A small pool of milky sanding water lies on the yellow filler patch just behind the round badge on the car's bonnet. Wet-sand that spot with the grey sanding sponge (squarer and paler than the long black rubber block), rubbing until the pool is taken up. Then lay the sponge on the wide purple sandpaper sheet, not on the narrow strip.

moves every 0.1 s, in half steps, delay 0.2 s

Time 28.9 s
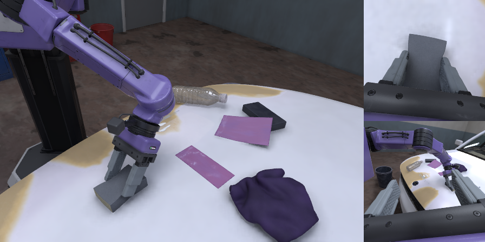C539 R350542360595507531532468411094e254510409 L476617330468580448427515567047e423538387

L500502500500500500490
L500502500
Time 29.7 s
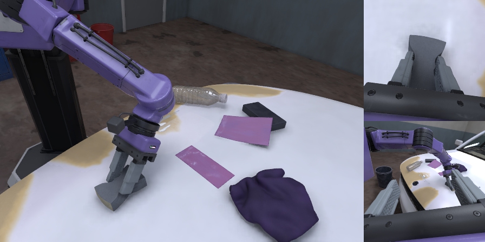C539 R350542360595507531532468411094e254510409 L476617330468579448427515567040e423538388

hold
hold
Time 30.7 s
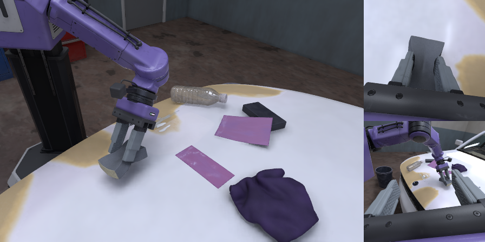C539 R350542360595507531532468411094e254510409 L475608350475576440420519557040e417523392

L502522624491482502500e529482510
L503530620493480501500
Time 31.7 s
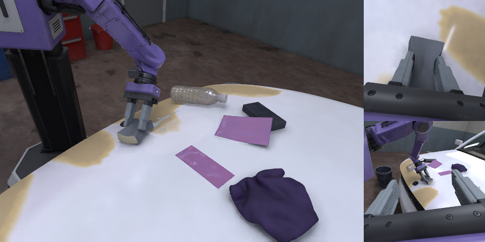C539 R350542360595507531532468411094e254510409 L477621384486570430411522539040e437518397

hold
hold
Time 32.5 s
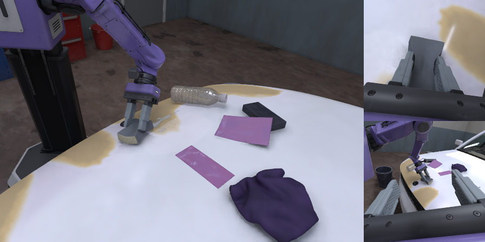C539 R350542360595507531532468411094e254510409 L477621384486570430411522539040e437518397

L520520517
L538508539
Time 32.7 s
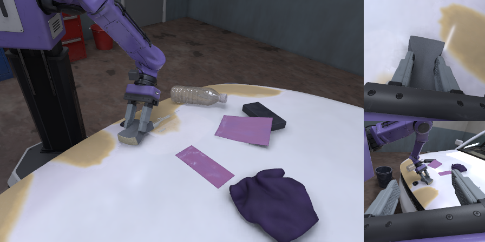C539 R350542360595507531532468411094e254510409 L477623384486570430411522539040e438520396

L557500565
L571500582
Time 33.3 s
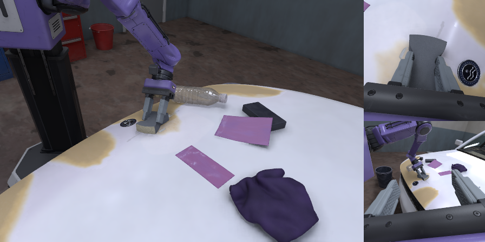C539 R350542360595507531532468411094e254510409 L492624401486570430411521539040e456523403

L515498487
L495494444502498499500
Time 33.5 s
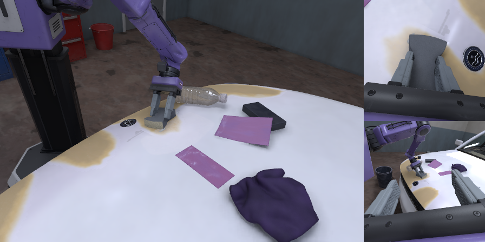C539 R350542360595507531532468411094e254510409 L495624405486570430411521539040e460524405

L478492411
L466494403
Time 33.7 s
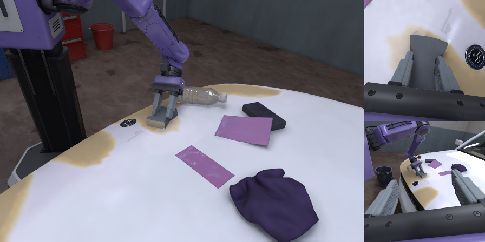C539 R350542360595507531532467411094e254510409 L496623401486570430410521539040e458523405

L463496419
L477498454
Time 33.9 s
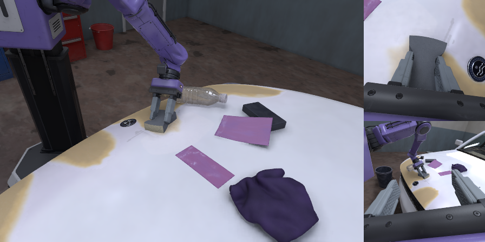C539 R350542360595507531532468411094e254510409 L493622393487570430410522539040e453521402

L503502495
L533502530
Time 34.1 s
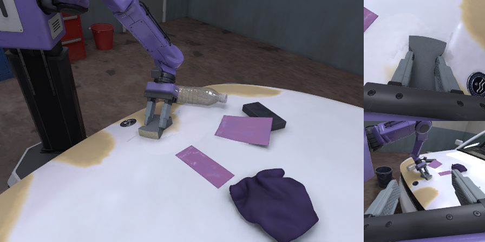C539 R350542360595507531532468411094e254510409 L490622388487570430410522539040e449519401

L557504559
L563504570
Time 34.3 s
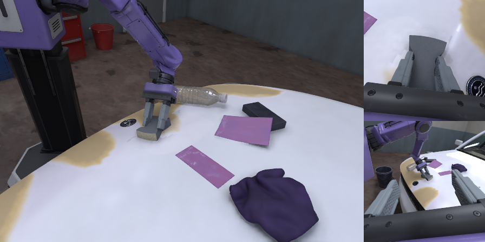C539 R350542360595507531532468411094e254510409 L492622389487570430411522539040e451520402

L555504566
L527504542
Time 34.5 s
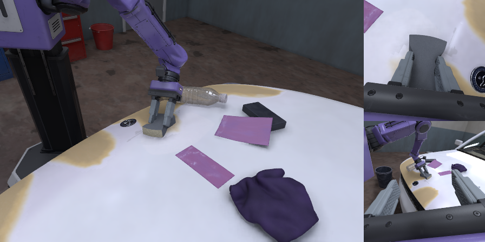C539 R350542360595507531532468411094e254510409 L497622395486570430410522539040e457521405

L493506514
L456508482
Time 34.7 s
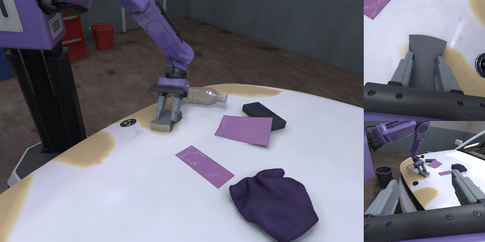C539 R350542360595507531532468411094e254510409 L501622400486570430410522539040e461522407

L424508459
L406508440
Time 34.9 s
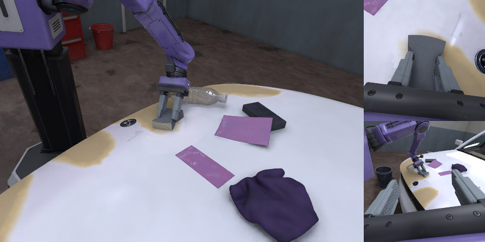C539 R350542360595507531532468411094e254510409 L498623399487570430410522539040e459521407

L401508429
L415506430
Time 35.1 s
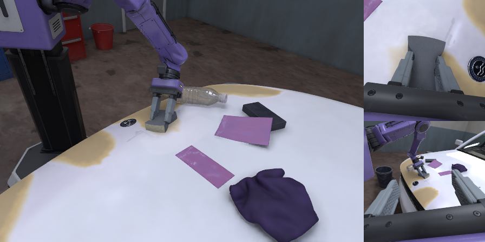C539 R350542360595507531532468411094e254510409 L490623395487570430410522538040e454518405

L437504440
L466504466
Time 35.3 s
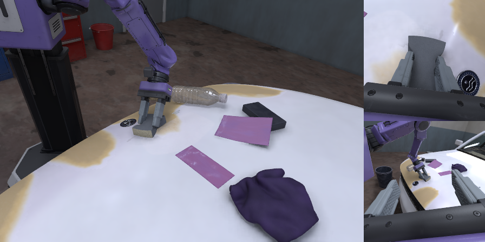C539 R350542360595507531532468411094e254510409 L482623389487570430410522538040e448516403

L493502495
L522502526
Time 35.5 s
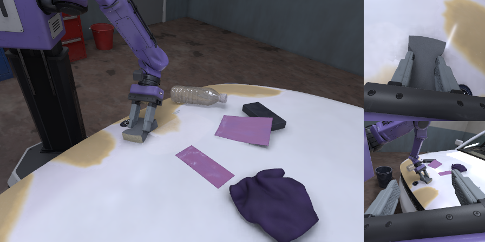C539 R350542360595507531532468411094e254510409 L478624385487570430410522539040e445515402

L544504552
L563504575
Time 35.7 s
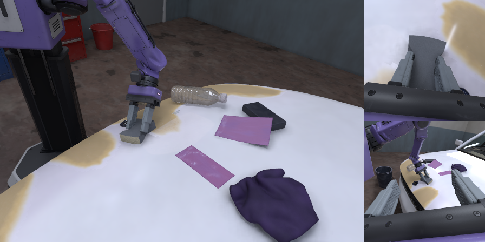C539 R350542360595507531532468411094e254510409 L479623386487570430410522539040e446515402

L576504591
L581504594
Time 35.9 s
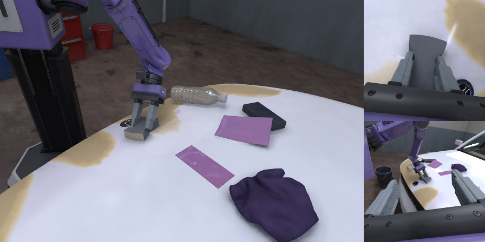C539 R350542360595507531532468411094e254510409 L484624392487570430411522539040e452516404

L580504590
L567504574
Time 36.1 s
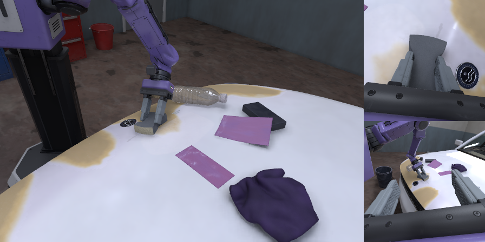C539 R350542360595507531532468411094e254510409 L491624400486570430410522539040e459518408

L552504556
L531502534
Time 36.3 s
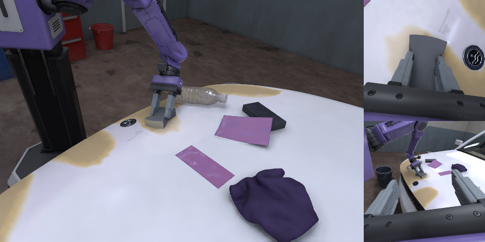C539 R350542360595507531532468411094e254510409 L497624407486570430410522539040e465520412

L517502517
hold
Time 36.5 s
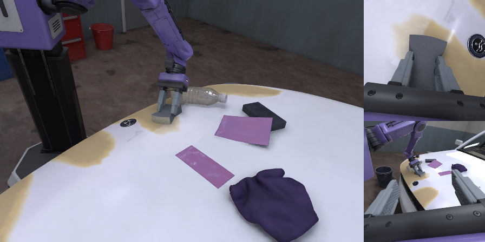C539 R350542360595507531532468411094e254510409 L501624411486570430410522539040e468521414

hold
hold
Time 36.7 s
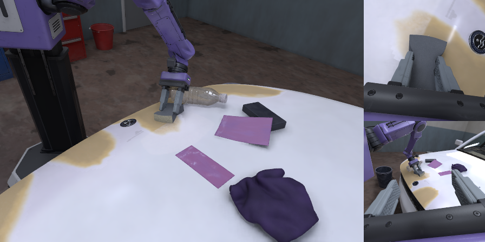C539 R350542360595507531532468411094e254510409 L501624412486570430410522539040e468521415

L506480501500498500500
L514456498500494500500
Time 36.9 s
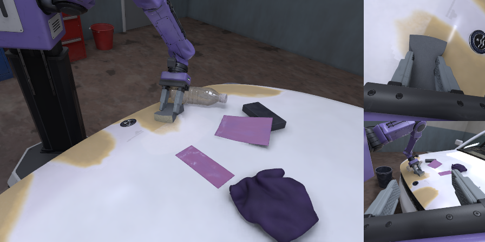C539 R350542360595507531532468411094e254510409 L501624412486570430410522539040e468521415

L539434488501486502500
L565426477501478504500e474464501
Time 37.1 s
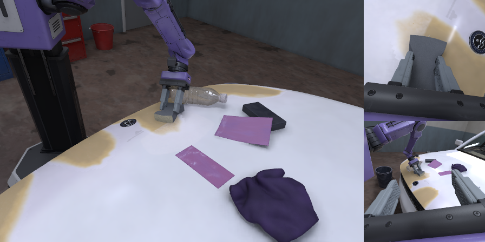C539 R350542360595507531532468411094e254510409 L502621412487570430410522538040e467519415

L585428465501474504500
L597438460501472504500
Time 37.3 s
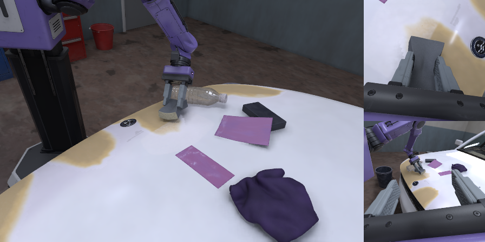C539 R350542360595507531532468411094e254510409 L507614410491570429408520532040e464515415

L605452454500472503500
L609460453500470503500e509506505
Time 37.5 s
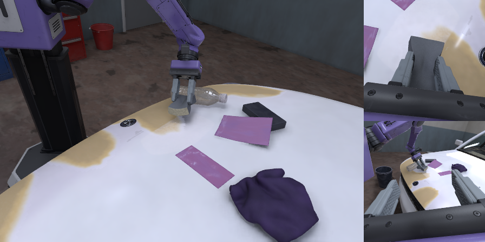C539 R350542360595507531532468411094e254510409 L515608406496571429405519525040e463513416

L611468452500470503500e514516501
L610476450501470504500e520526499
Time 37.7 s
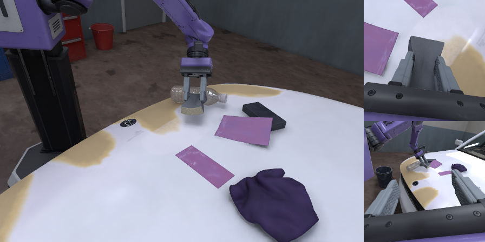C539 R350542360595507531532468411094e254510409 L525605402501571429403518516040e464513417

L611488449501470504500e527536501
L610502450500472503500e533546502
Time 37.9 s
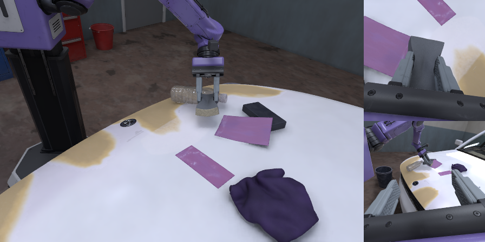C539 R350542360595507531532468411094e254510409 L535602398506571430402516508040e466515417

L593522456500474503500e533552502
L574536464498478501500e530552501
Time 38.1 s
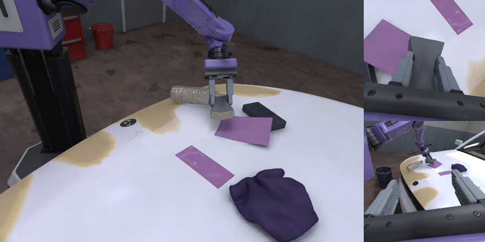C539 R350542360595507531532468411094e254510409 L545602393511571431401514499040e468519417

L546546477e524548501
L525546487
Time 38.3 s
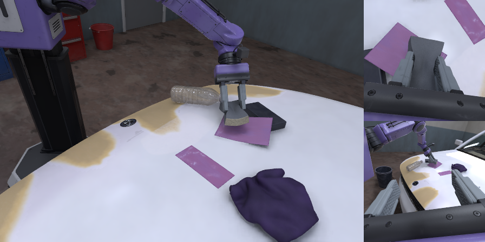C539 R350542360595507531532468411094e254510409 L552605389515571432401513492040e471524417

L509540495
L503528497
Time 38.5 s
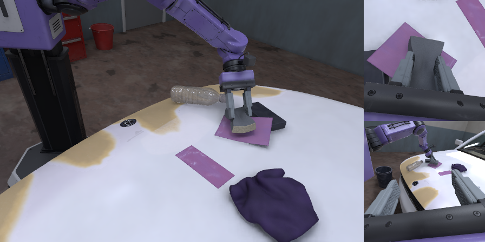C539 R350542360595507531532468411094e254510409 L555609388516571432401513490040e473528417

L502516499
hold
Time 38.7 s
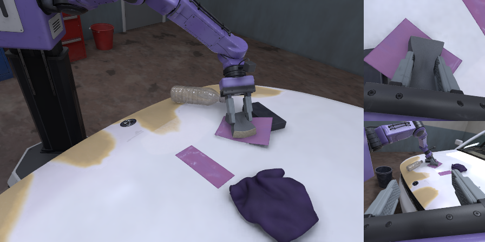C539 R350542360595507531532468411094e254510409 L555612387517571432401513490040e474530417

hold
hold
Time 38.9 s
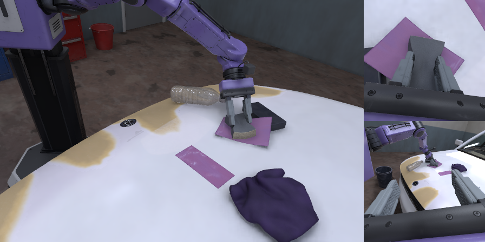C539 R350542360595507531532468411094e254510409 L555613387517571432401513490040e475530418

hold
hold
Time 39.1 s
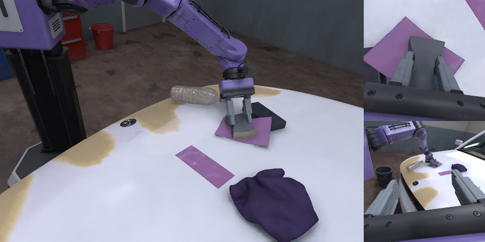C539 R350542360595507531532468411094e254510409 L555613387517571432401514490040e475530418

hold
L500500500501500502540
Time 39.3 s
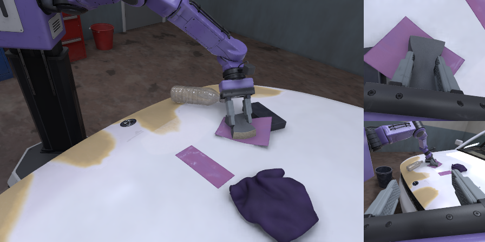C539 R350542360595507531532468411094e254510409 L555613387517571432401514490040e475530418

hold
hold
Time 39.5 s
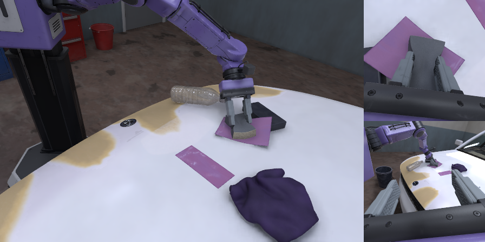C539 R350542360595507531532468411094e254510409 L555613387517571432401513490047e475530418

hold
L498496501500500500514
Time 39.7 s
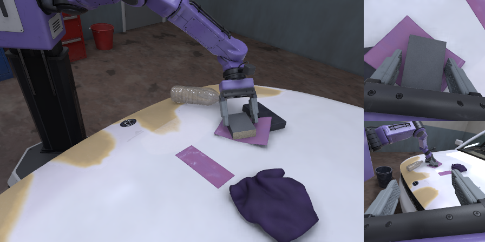C539 R350542360595507531532468411094e254510409 L555613387516571432401513490080e475530418

L495478504
L492454509
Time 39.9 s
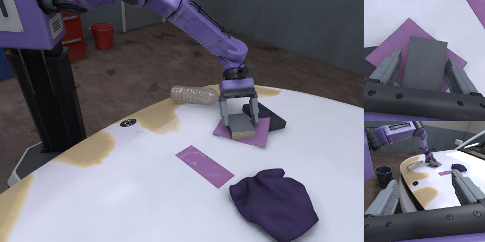C539 R350542360595507531532468411094e254510409 L555613387516571432401513490094e475530418

L487426522e475450498
L483408535e470440502
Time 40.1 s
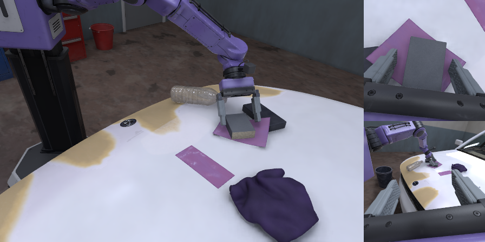C539 R350542360595507531532468411094e254510409 L555610388517571432401513490094e474528418

L480404554e471436509
L480408564500500500500e474438516
